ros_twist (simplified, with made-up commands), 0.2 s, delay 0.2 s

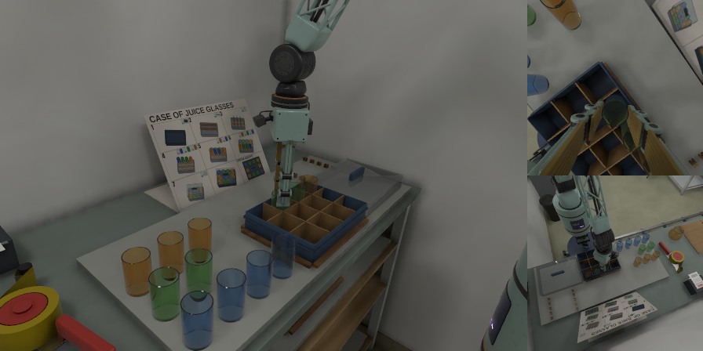R 676 95 947, 0 0 -100, 71 -71 0, 52. Camera 202 780 1363, 57 -72 -40, -77 -64 5

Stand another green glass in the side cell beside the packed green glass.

twist: {linear: {x: 0.000, y: 0.000, z: 0.000}, angular: {x: 0.00, y: 0.00, z: 0.00}}
gripper: {position: 0.075}
